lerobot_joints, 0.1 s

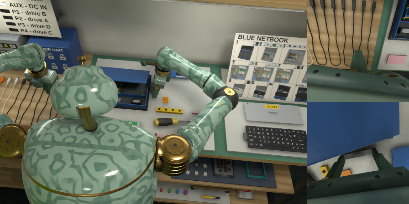R joints 98 41 -83 99 123 -102 -1, 543 -163 872, 1 18 -98, 100 -1 0, 74. L joints 134 67 -103 132 141 -111 90, 405 269 968, 6 -1 -100, -17 -99 0, 0. Torso joints 207. Base. Camera -261 -186 1842, 60 2 -80, 8 -100 3
{"right_j1.pos": 98.5, "right_j2.pos": 41.3, "right_j3.pos": -83.2, "right_j4.pos": 98.9, "right_j5.pos": 123.1, "right_j6.pos": -102.2, "right_j7.pos": -0.6, "right_grip.pos": 67, "left_j1.pos": 133.9, "left_j2.pos": 66.7, "left_j3.pos": -103.2, "left_j4.pos": 131.8, "left_j5.pos": 141.0, "left_j6.pos": -110.8, "left_j7.pos": 90.3, "left_grip.pos": 0, "t1.pos": 207.5, "forward.pos": 0.0, "left.pos": 0.0, "turn_left.pos": 0.0}

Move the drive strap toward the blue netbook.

{"right_j1.pos": 98.0, "right_j2.pos": 41.2, "right_j3.pos": -83.2, "right_j4.pos": 98.8, "right_j5.pos": 122.5, "right_j6.pos": -101.8, "right_j7.pos": -0.9, "right_grip.pos": 58, "left_j1.pos": 133.9, "left_j2.pos": 66.7, "left_j3.pos": -103.2, "left_j4.pos": 131.8, "left_j5.pos": 141.0, "left_j6.pos": -110.8, "left_j7.pos": 90.3, "left_grip.pos": 0, "t1.pos": 207.5, "forward.pos": 0.0, "left.pos": 0.1, "turn_left.pos": 0.0}
